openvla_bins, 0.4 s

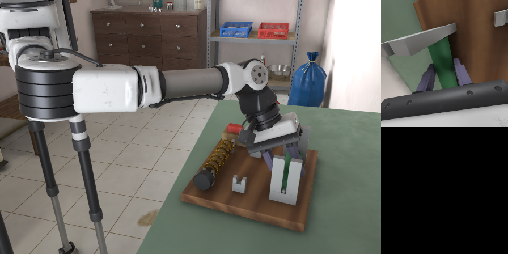R 210 97 719, 44 87 22, -81 27 52, 39. Camera 453, -2 -90 -44

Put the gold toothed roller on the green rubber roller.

124 121 126 128 128 128 113
